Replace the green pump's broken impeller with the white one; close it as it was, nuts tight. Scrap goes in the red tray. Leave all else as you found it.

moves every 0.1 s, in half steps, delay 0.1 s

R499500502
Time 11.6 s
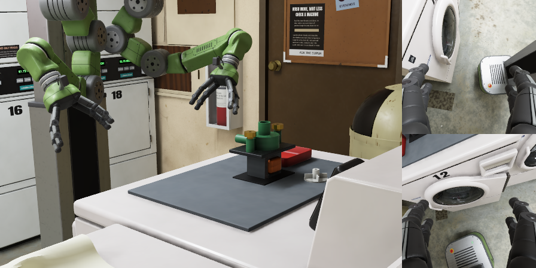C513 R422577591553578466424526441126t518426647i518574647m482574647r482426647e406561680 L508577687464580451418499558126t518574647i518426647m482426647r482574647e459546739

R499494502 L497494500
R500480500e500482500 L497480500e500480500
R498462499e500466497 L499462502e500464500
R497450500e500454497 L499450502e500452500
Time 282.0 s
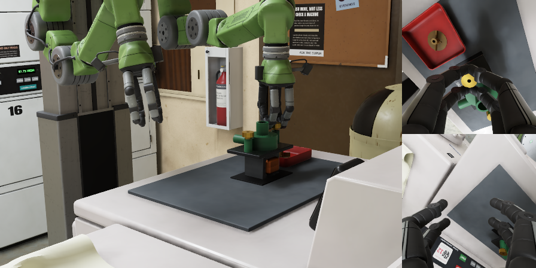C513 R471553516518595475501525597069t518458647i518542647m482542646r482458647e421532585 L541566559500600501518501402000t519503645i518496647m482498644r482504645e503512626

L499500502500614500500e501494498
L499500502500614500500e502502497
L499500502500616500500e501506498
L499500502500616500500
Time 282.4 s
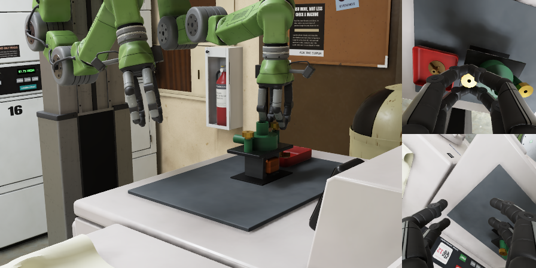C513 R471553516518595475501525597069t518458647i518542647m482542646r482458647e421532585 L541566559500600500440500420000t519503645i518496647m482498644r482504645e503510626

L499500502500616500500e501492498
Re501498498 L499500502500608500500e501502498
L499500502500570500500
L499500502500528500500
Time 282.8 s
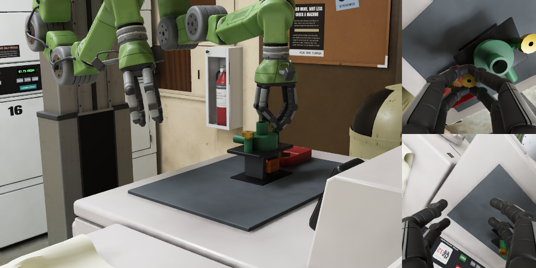C513 R471552516518595475501525597069t518458647i518542647m482542646r482458647e421532585 L541566559500600500401500488000t519503645i518496647m482498644r482504645e503510627

hold
hold
L499498502t499492496
L499494502t499496498i500510494m500506497r500492496
L499486502t499505500i500499498m500496500r500502499
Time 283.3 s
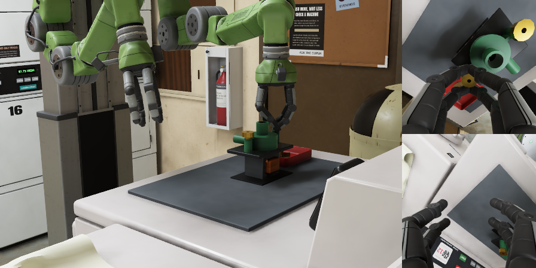C513 R471552516518595475501525597069t518458647i518542647m482542646r482458647e421532585 L541566559500600500400500501000t519503645i518496647m482498644r482504645e503510626

L499478502500496500500t499511501i500490500m500489502r500510501
L499474502500472500500t499512502i500489501m500487503r500511502
L498480503498444499500t499510501i500489501m500488502r500510502
L498494503500414500500t500503501i500495501m500495501r500505501
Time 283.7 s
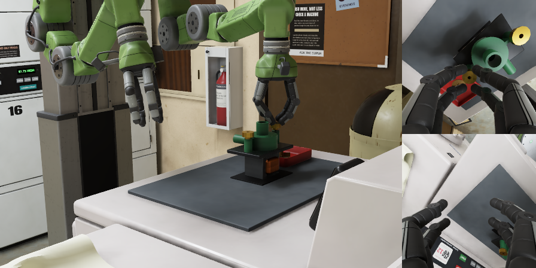C513 R471552516518595475501525597069t518458647i518542647m482542646r482458647e421532585 L541563559500600500401500487010t518513646i518488646m482488646r482513646e503509626

L500498503500392500500i500499500m500499500r500501500
L502498501500382500500
L500500503500380500500t500499500m500501500
L498498503500380500500r500499500
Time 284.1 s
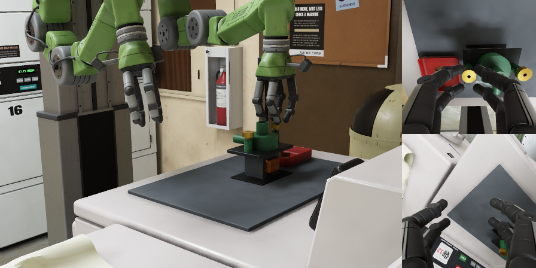C513 R471553516518595475501525597069t518458647i518542647m482542646r482458647e421532585 L541562559500600500437500422014t518515647i518485647m482485647r482515647e503512626

L498498503500380500500
L498498503500382500500
L500500503500380500500
L500500503500380500500
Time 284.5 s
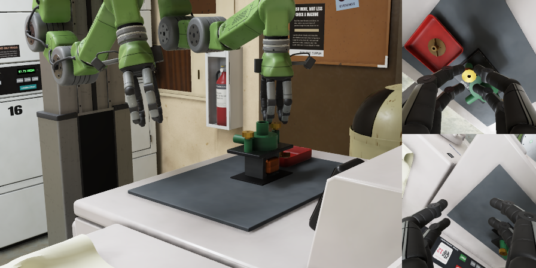C513 R471552516518595475501525597069t518458647i518542647m482542646r482458647e421532585 L541562559500600500518500402014t518515647i518485647m482485647r482515647e504517625

L499498502500380500500
L499498502500382500500
L499500502500380500500e502508497
L499500504500380500500
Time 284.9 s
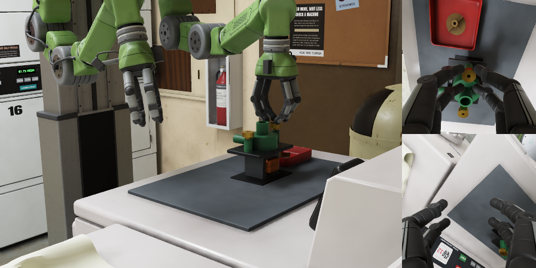C513 R471553516518595475501525597069t518458647i518542647m482542646r482458647e421532585 L541562559500600500591500459013t518515647i518485647m482485647r482515647e505522624

L499498504500380500500e502502497
L499498502500380500500
Re501502498 L499498502500380500500e502496497
L499500502500380500500e501496498
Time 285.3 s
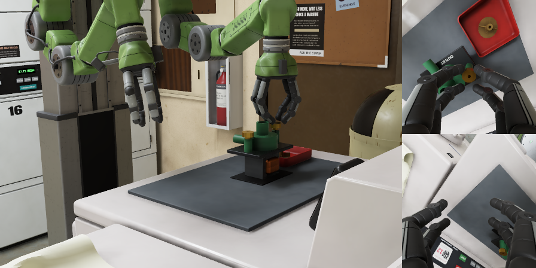C513 R471553516518595475501525597069t518458647i518542647m482542646r482458647e421532585 L541562559500600500594500533013t518515647i518485647m482485647r482514647e505523624

L499498504500382500500e502498497
L499498504500382500500e501504498
L500498503500380500500e502500497
L499500502500378500500e502498497
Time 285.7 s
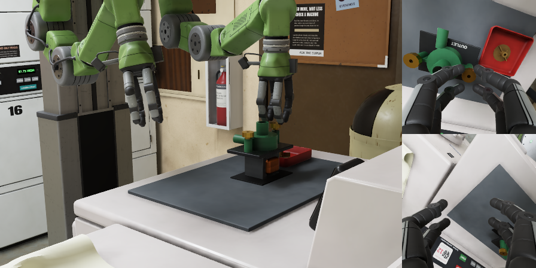C513 R471553516518595475501525597069t518458647i518542647m482542646r482458647e421532585 L541562559500600500537500593013t518515647i518485647m482485647r482514647e505523624

L499498502500380500500e500498500
L498498503500382500500e500500500
L499500504500380500500e502502501
L499504504498380499500
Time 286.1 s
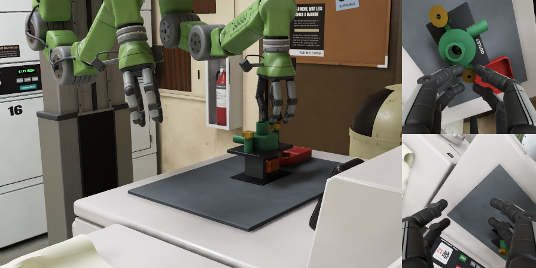C513 R471553516518595475501525597069t518458647i518542647m482542646r482458647e421532585 L541562559500600500444500583013t518515647i518485647m482485647r482514647e505522623

L500508503498384499500
L499514502500404500500
L499516502500428500500
L499510502500460500500
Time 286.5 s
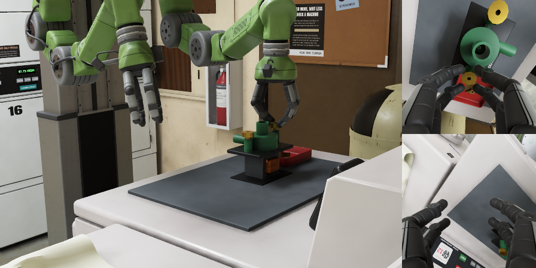C513 R471552516518595475501525597069t518458647i518542647m482542646r482458647e421532585 L541565559500600500406500533013t518515647i518485647m482485647r482514647e505526623

hold
L499498504
hold
Lt500496500i500503500m500503500r500497500
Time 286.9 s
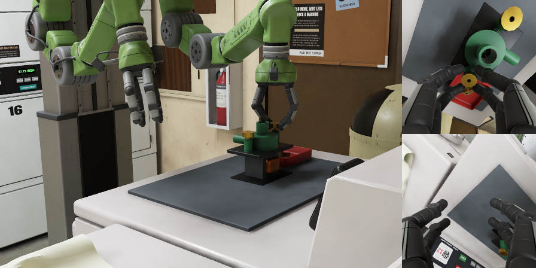C513 R471553516518595475501525597069t518458647i518542647m482542646r482458647e421532585 L541566559500600500402500522013t518515647i518485647m482485647r482514647e505528623

Lt500494500i500505500m500505500r500495500
L499498502500502500500t500494500i500505500m500505500r500495500
L499498502500504500500t500494500i500505500m500506500r500495500
L499498504498506499500t500494500i500505500m500506500r500495500
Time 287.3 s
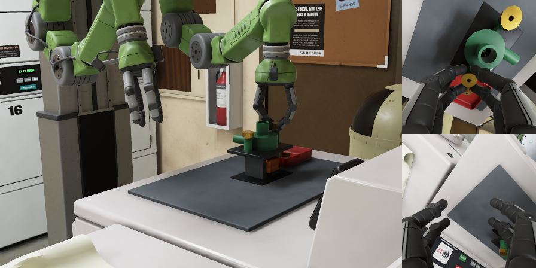C513 R471553516518595475501525597069t518458647i518542647m482542646r482458647e421532585 L541566559500600500403500523003t518509647i518489647m482490647r482510647e505528623

L499500504498508499500i500505500m500506500r500495500
L499500504500512500500t500497498i500503498m500504498r500497498
L499500504500518500500t500494496i500508496m500508495r500492496
L499500504500528500500t500491495i500512494m500512494r500489494
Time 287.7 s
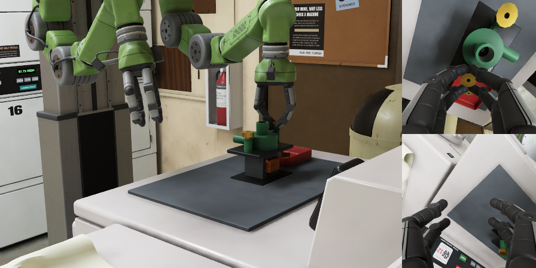C513 R471553516518595475501525597069t518458647i518542647m482542646r482458647e421532585 L541566559500600500405500530000t519506647i518491647m482493647r482507647e505528623

L499498504500546500500
L499498504500568500500
L499498504500588500500
L499498504500602500500i500512495m500510495r500489495
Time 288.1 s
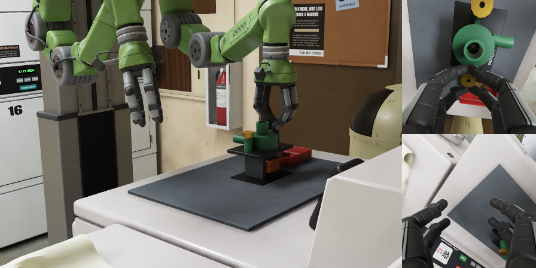C513 R471553516518595475501525597069t518458647i518542647m482542646r482458647e421532585 L541566560500600500423500564000t519504646i518492646m482495646r482506646e504527624

L499498504500608500500t499492496i500514494m500512494r500488494
L499498504499610502500t499491495i500515493m500513493r500486493
L499498502500610500500t499490495i500517492m500515493r500485493
L499498502500612500500
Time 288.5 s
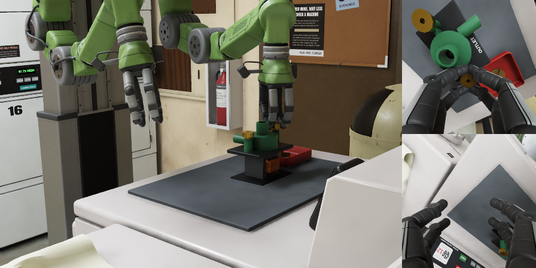C513 R471553516518595475501525597069t518458647i518542647m482542646r482458647e421532585 L541566560499600500489500599000t519501645i518495645m482495646r482506646e504524625

L498496503500610500500
L498498503500610500500m500515492
L498496503500610500500m500513493
L498496503500610500500r500487494
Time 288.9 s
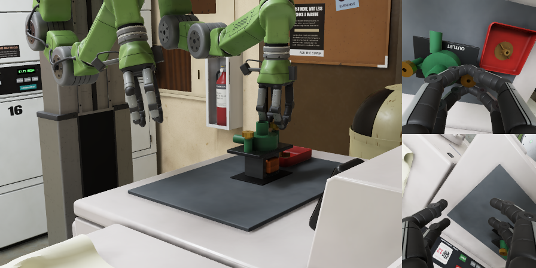C513 R471553516518595475501525597069t518458647i518542647m482542646r482458647e421532585 L541566560499600500564500577000t519501645i518495645m482497645r482504645e504521625

L499498504500610500500
L498498503500610500500
L499498504500610500500
L499496504498610499500
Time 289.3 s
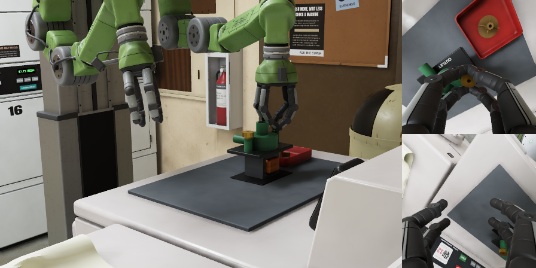C513 R471553516518595475501525597069t518458647i518542647m482542646r482458647e421532585 L541566559500600501600500510000t519501645i518495645m482497645r482504645e504517626

L499496504498610499500
L499498504500610500500
L499498504500610500500r500486493
L499498504500610500500
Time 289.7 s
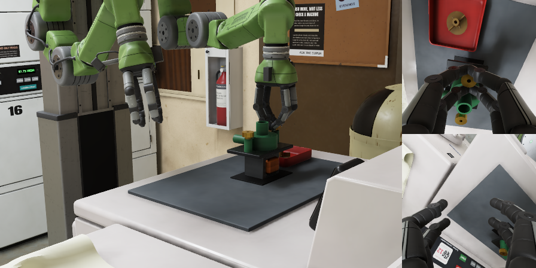C513 R471553516518595475501525597069t518458647i518542647m482542646r482458647e421532585 L541566560500600501577500436000t519501645i518495645m482497645r482504646e503514626

L499498504500610500500
L499496504500612500500e500490500
L499498504498610499500
L499498504498610499500e500498500
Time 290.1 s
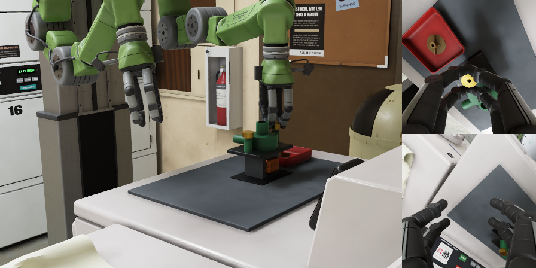C513 R471553516518595475501525597069t518458647i518542647m482542646r482458647e421532585 L541566560500600501508501400000t519502645i518495645m482497645r482504646e503511626

L499498504500610500500e501500498
L500498503500610500500e502500497
L499498502500610500500e502498497
L500498503500610500500e501500498
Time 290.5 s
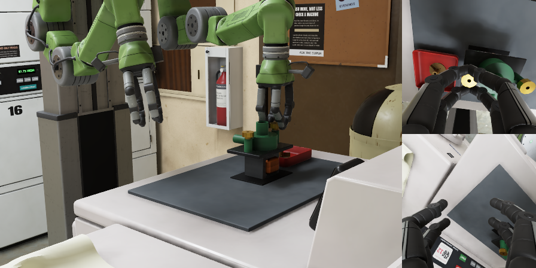C513 R471553516518595475501525597069t518458647i518542647m482542646r482458647e421533585 L541566560500600500435500424000t519502645i518496645m482498645r482504646e503511627

L499498504500610500500t499491496
L499498504500602500500
L498498503500566500500
L498498503500528500500i500514493
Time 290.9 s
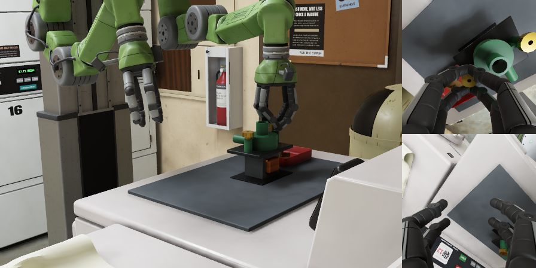C513 R471553516518595475501525597069t518458647i518542647m482542646r482458647e421533585 L541566560500600500400500490000t519501645i518495645m482498645r482504646e503509627

hold
Li500515493
hold
L499496504t499497497i500509495m500507496r500491495
L500492503t499506500i500499499m500496500r500502499
